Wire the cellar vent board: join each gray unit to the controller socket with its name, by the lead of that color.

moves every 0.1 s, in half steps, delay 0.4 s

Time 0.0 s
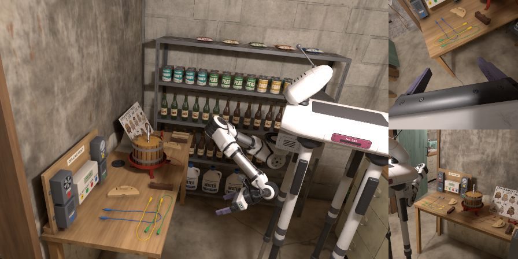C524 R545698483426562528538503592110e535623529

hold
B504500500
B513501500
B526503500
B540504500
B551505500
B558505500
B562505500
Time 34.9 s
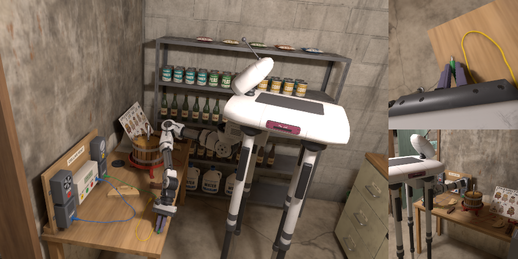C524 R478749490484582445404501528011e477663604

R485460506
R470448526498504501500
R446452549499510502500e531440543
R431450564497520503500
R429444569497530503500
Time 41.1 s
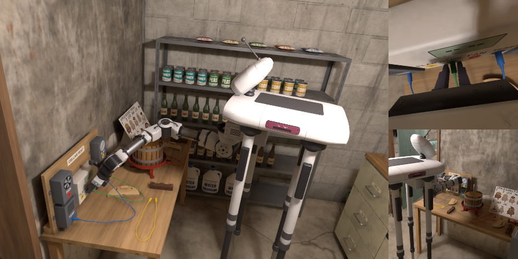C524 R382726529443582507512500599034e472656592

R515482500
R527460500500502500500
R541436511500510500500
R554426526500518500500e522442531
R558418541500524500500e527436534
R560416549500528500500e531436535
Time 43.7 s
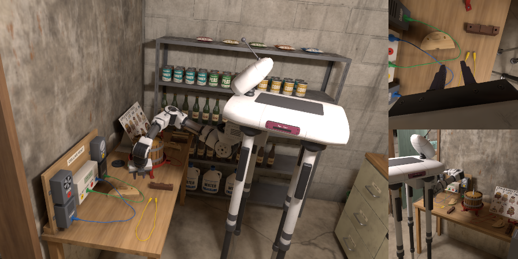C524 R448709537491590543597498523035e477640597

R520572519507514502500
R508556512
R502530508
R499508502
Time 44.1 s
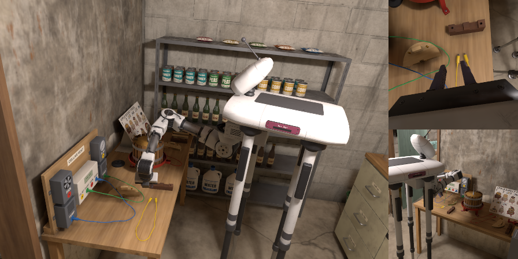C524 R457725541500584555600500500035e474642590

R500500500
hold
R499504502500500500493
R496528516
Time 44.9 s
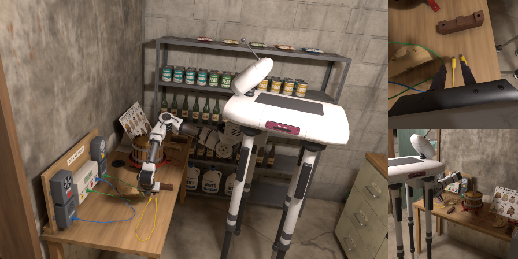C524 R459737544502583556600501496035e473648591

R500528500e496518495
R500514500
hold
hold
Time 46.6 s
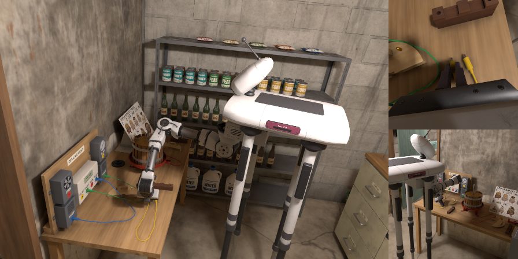C524 R458749548503582556600500496011e472654591

R466424433498464501500
R463426432498462501500
R458428435498460501500e501458462
R449436442498460499500
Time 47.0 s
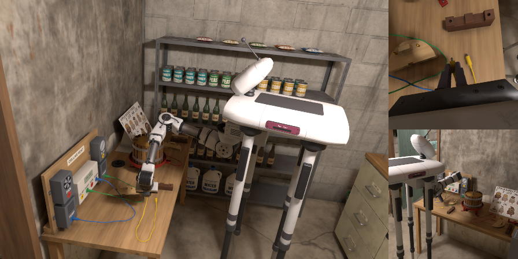C524 R454732540494583555599499511011e472644588

R440444451496462499500
R426460470496462499500
R420478482498462501500e503492503
R427492480501462502500e501494498
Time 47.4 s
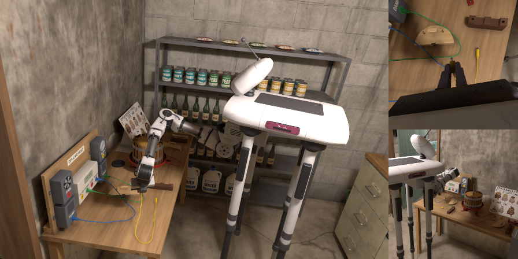C524 R445717526479584550592499539011e473636581

R443496471501460502500
R454500466501460502500
R460502462501460504500
R462504463501462504500
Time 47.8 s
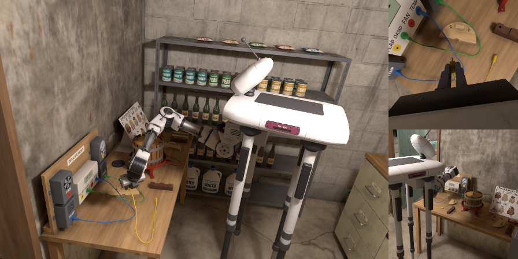C524 R430711521467585541578500563011e473634579

R461508466501462504500e498502494
R455516476501460504500
R450524486501460504500
R442540502501462502500
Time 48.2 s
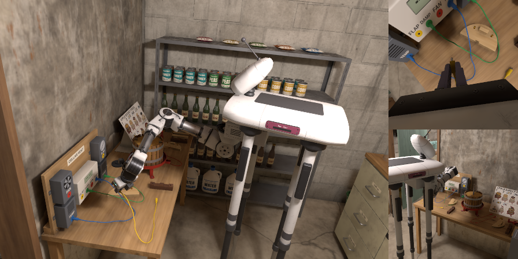C524 R421712513455584530556500583011e472636578

R436552517500462500500
R428552525500468500500e498536528
R421544528501476502500e496534516
R422530519501486502500e494530500
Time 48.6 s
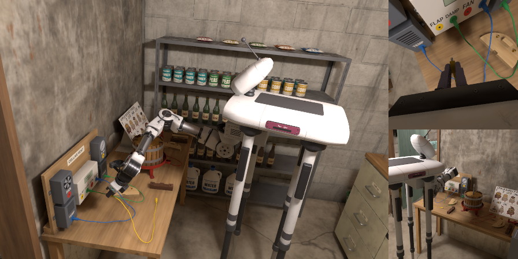C524 R410717510447583517531500595011e471639580

R431516512e492526488
R452504508
R474500504498500501500
R490498501
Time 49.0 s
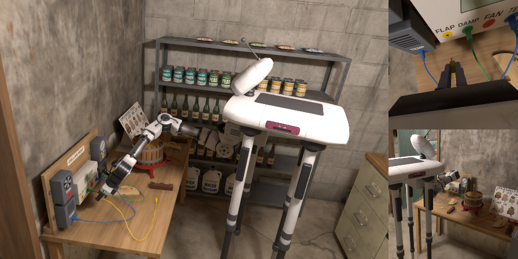C524 R394726514444583507512500599011e471647583

hold
hold
hold
hold
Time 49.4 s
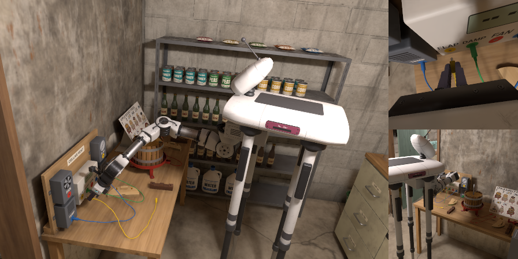C524 R387727515444582506512501599011e470649581

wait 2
R492498502502500499500
R484496503
R482496503
R486498502
R488500501
R487500500
R485500500
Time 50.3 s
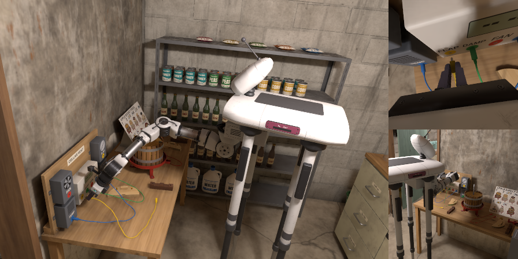C524 R385726516444583507512500599011e469650580

R484498503
R480500504
R478500504
R482500503
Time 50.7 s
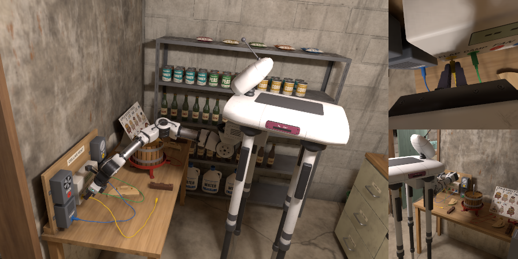C524 R382726516444583507512500599011e469651579

R487500504
R490500503
R496500501
R501500502
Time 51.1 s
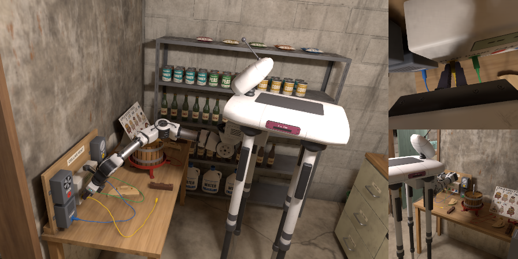C524 R380726516445583507512499599011e469652578

R502500501
hold
hold
hold
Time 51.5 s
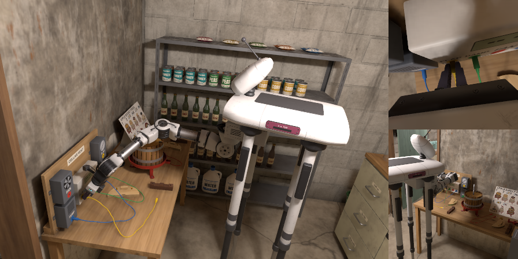C524 R380726516445583507512500599011e469652579

R501500502500502500523
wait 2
R501500502
hold
R500500500
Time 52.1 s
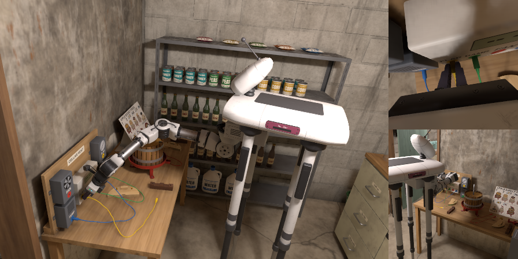C524 R380726516444582507512500599011e469652579

hold
hold
hold
R512480499e503478503
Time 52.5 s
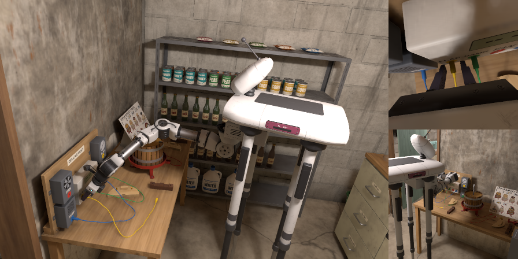C524 R380726516444582507513500599034e469652579

R529464498500502500500
R554462507500512500500
R578476517500526500500
R586490524500534500500e511466516
R590502528500538500500e509472510
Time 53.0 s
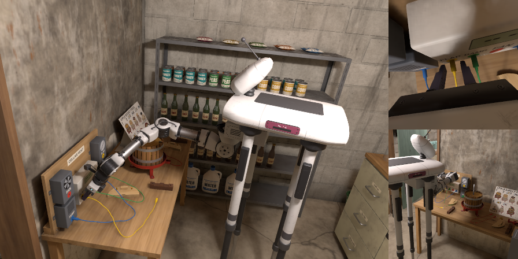C524 R383722516444582508513500599034e470648580

R590508530499540498500e509476508
R590508530499540498500
R592508529501540498500
R592508529502542499500
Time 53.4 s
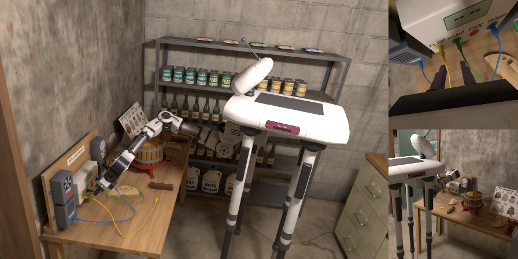C524 R401720521447582520534500594034e472641584

R592508529500542500500
R592508529500540500500e504494505
R594508529499540498500e504494505
R596508528499540498500e502500508
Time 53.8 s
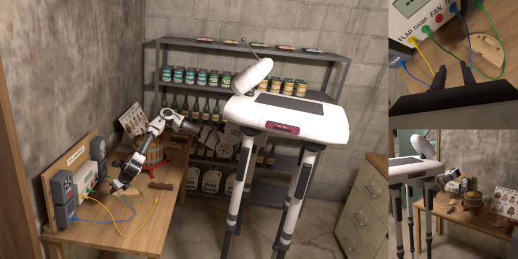C524 R420721527455582534560500580034e473638586

R594508529499540498500e502500508
R593508527499542498500
R595508526502542499500
R593510527502540499500
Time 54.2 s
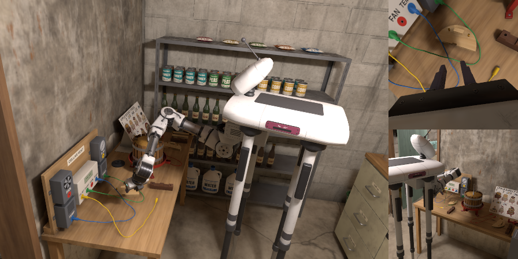C524 R440722533466583545580500560034e474637588

R585526527499536498500
R571542529499532498500e498526513
R542550523499520498500e496526507
R515546514
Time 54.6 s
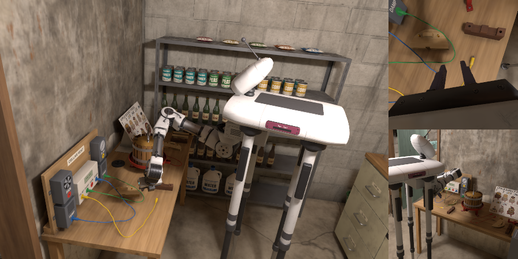C524 R459724539480582553594500534034e475639590

R500530508
hold
hold
hold
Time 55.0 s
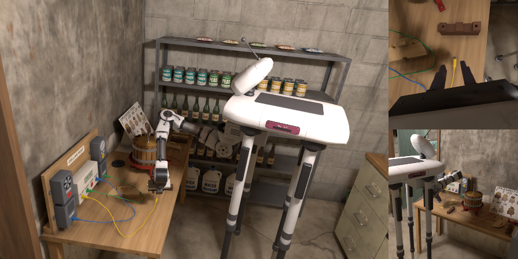C524 R469733544489583555598500520034e474644592

hold
R495528512
R490556522501500502500
R491564519
R495556510e494530493
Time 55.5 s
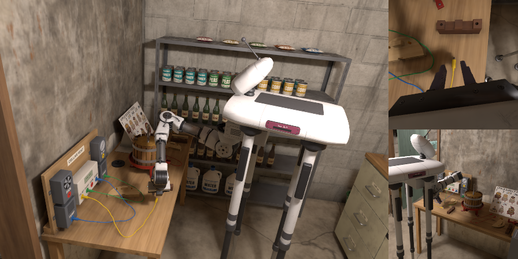C524 R469735544489583555598500520034e474645593

R499542502
R500528500
R500516500
hold
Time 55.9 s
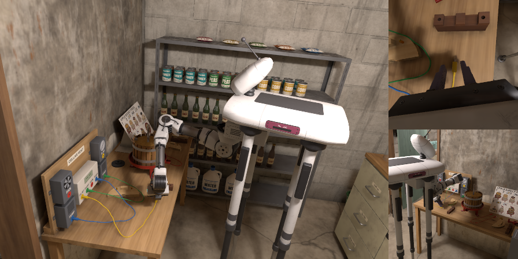C524 R467746547489583555598500519034e473652593

hold
R500506500500500500466
hold
hold
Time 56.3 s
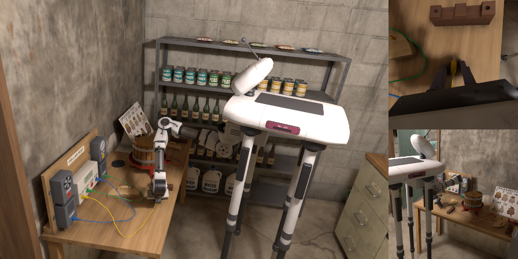C524 R467750547489582555598500520034e472654592

hold
R498506501498500501500
hold
hold
hold
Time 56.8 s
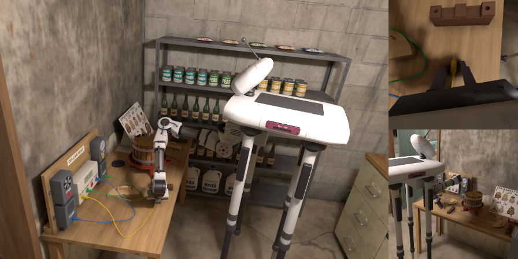C524 R468750547489582556598500520024e472655592

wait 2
R496480501
R497452503498498501500
R497422505498490501500e517440522
R498404507500480500500e524426524
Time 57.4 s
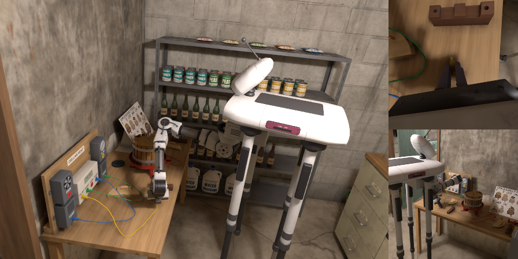C524 R468750547489582556598500519012e472655592

R490400507500470500500e532420530
R478408509499466498500e539424532
R450428508498464499500e537446535
R425452506498462499500e526496546
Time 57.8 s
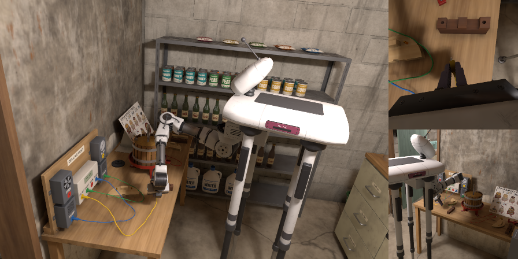C524 R467735548485583553596501527012e476644597

R401474504497464497500
R390490503497464497500
R393494505498462499500
R404492506498462501500
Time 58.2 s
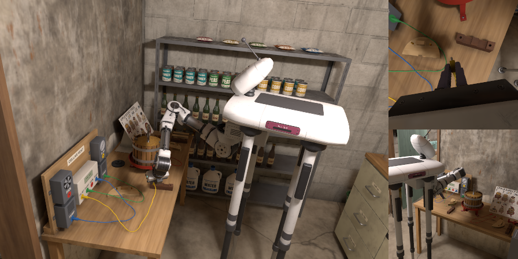C524 R457719550472584546586500551012e483634605

R421486509498462501500e516494520
R434482511498460501500e519508530
R445476518499460502500e526522545
R450476527501462502500
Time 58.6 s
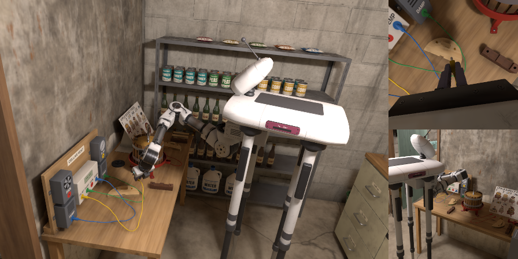C524 R435717551463586536569500572012e485636610

R450472544501462502500
R449468561501462504500
R452466579502464506500
R455468588502468506500
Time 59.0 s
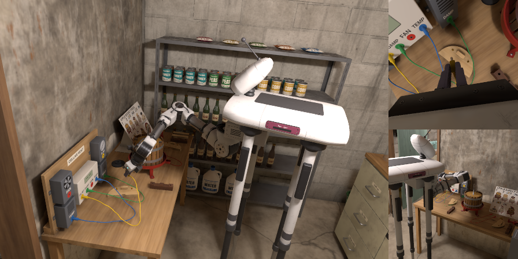C524 R421712555453585522543500590012e490638618

R447472580502474506500e547498538
R438480564502480506500
R433492541501488504500
R435502521
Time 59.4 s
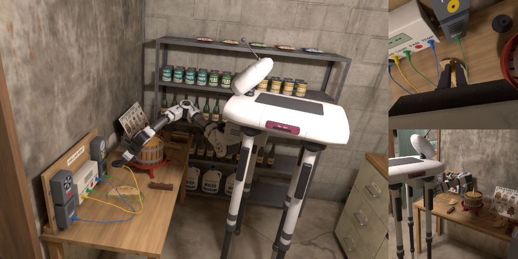C524 R412706570447584511522501598012e502638629

R454504505
R473502502
R490500501
hold
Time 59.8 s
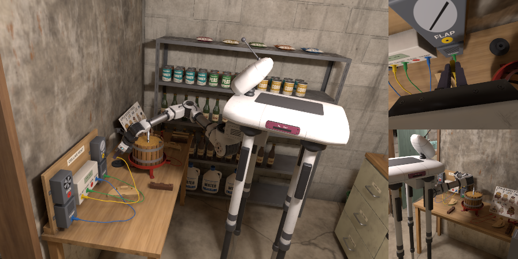C524 R398703579444582506512501599012e502640630

hold
hold
hold
hold
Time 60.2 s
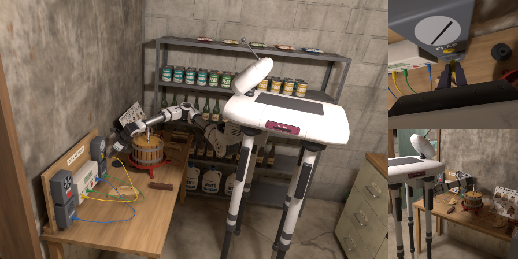C524 R395704580443582506512501599012e500641629

hold
R493496498501500498500
R486494496
R482494497
R485498500
R486500502
R486500502
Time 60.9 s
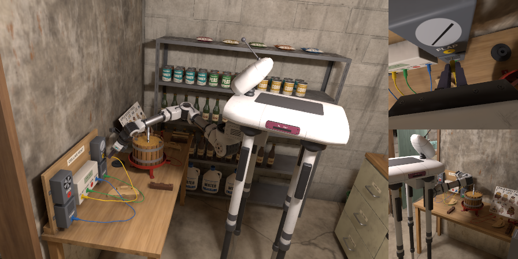C524 R393703579444583507512500599012e499641628

R486500502
R484500503e491496490
R482500501
R478500502
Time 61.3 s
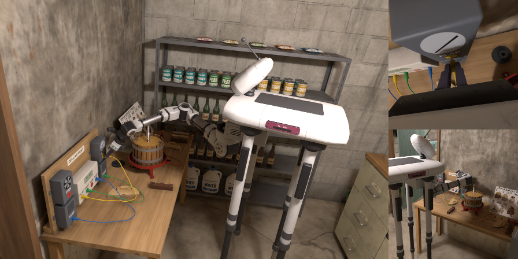C524 R390703579444583507512500599012e497642626

hold
R486500502501500504500
R490500501
R496500501
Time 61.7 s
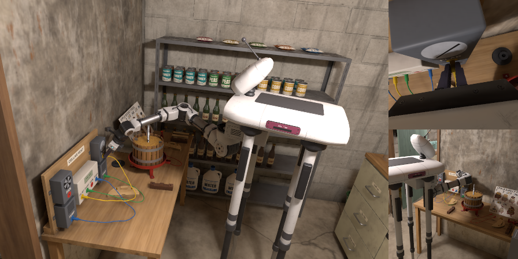C524 R389703580445584507512500599012e495642625

R500500500
R502500499
hold
hold
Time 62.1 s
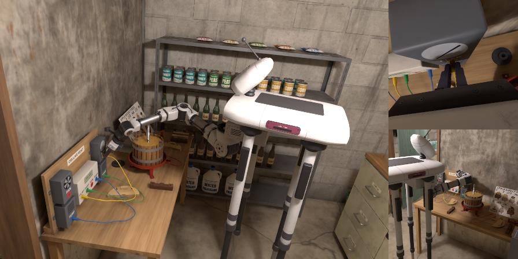C524 R389703580445583507512499599012e496642625

R502498499
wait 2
R502498499500500500522
R500498500
hold
R500500500
hold
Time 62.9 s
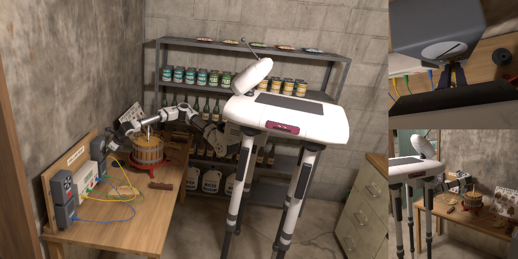C524 R389703580444583507512500599012e496642625

hold
hold
hold
R512482499
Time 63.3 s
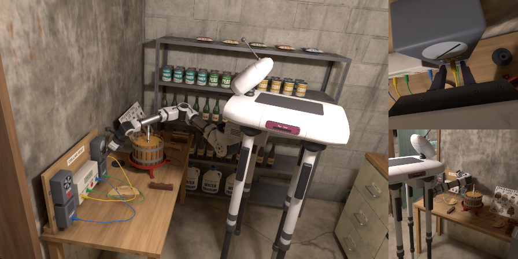C524 R389703580444583507512500599034e496642625

R522462504
R523454535501502502500
R517458570501506504500e544478529
R508470598499508504500e547486532
R501478608499508504500e545496533
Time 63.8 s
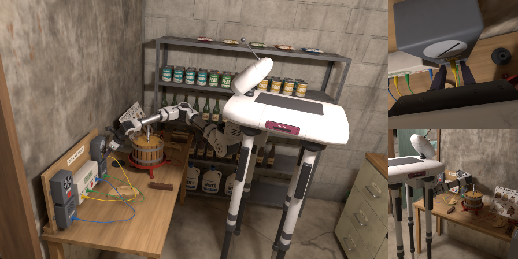C524 R391699580444582507512500599034e498640626

R500480613502508506500e543502531
R506480613502510506500e541502527
R518480609501514504500e545498526
R528480609501516504500e549494525
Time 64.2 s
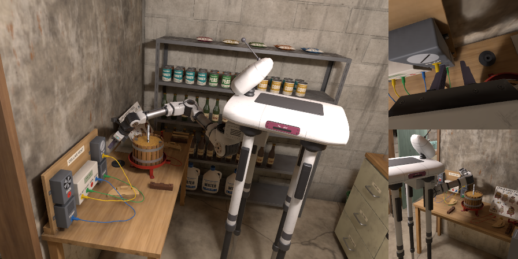C524 R393692601442580511518500598034e507637633

R539478605501518502500e553490524
R551480602501520502500e557490523
R559480595501522502500e563486521
R567482591500524500500e563482517
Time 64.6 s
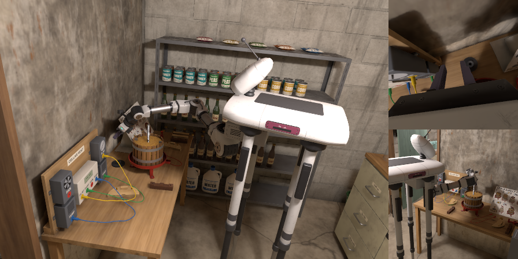C524 R396688622440579517526500596034e517637639

R570486590499524498500e563502521
R574496587499522498500e566522524
R574512587500520500500
R572526583502516499500
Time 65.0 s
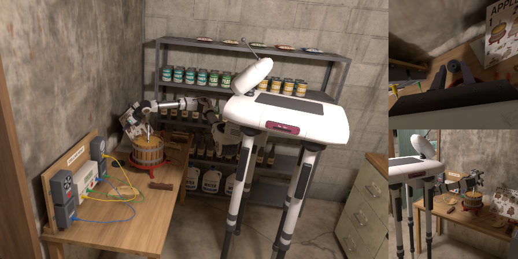C524 R410683645444578527544500590034e531634643

R569540580502512499500
R565556572500510500500e558522512
R560568568500508500500
R556574561
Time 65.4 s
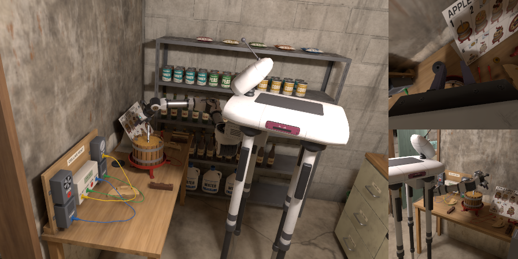C524 R424685661448578534554500584034e545638648

R552582556
R547588553
R546588551e533546505
R544588550
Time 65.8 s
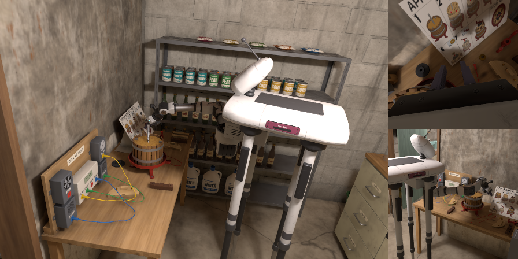C524 R437699676450578537559500581034e556645650

R534588544
R521586536
R507574523
R497554511
